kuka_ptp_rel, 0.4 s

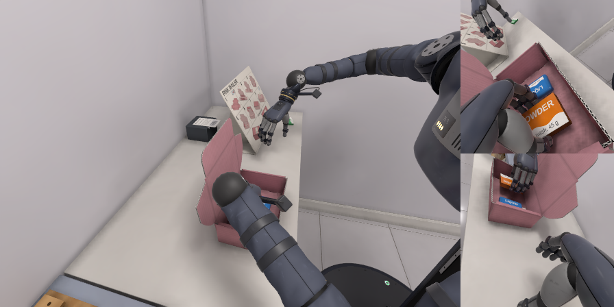R joints 41 75 -53 109 99 -49 -33, 464 -289 108, -1 7 -100, 57 82 5, 83, tips 15 -2 124, 21 96 125, 4 96 126, -13 97 122, -28 97 106. L joints 38 24 -42 92 72 -82 -50, 490 53 49, -1 -2 -100, 5 100 -2, 51, tips 15 -14 124, 20 -80 125, 4 -80 125, -13 -80 121, -27 -76 109. Torso joints 684. Base. Camera 413 461 543, 25 -79 -56, -96 -28 -4

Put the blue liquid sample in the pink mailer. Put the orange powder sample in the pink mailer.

R: PTP_REL {A1 -6.41, A2 10.24, A3 1.58, A4 -5.81, A5 13.43, A6 6.24, A7 -9.07}
R: GRIP(83.6)
L: PTP_REL {A1 -1.66, A2 -0.41, A3 -0.73, A4 -2.50, A5 -0.81, A6 2.39, A7 -2.80}
L: GRIP(36.5)
